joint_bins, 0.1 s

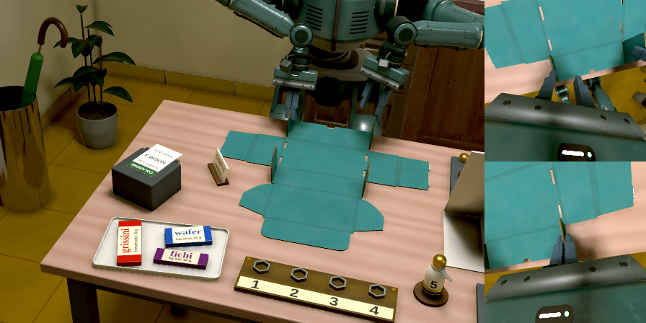R joints 116 28 -117 121 -99 68 97, 422 -85 60, 35 -2 -94, -5 -100 0, 2. L joints 98 47 -87 117 -87 81 44, 426 122 114, 17 -20 -96, -47 -88 10, 35. Torso joints 276. Base. Camera 2009 37 977, -82 -13 -56, -18 98 4

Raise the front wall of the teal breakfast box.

126 129 130 118 141 130 114 1 128 127 128 130 126 127 116 81 128 128 128 128
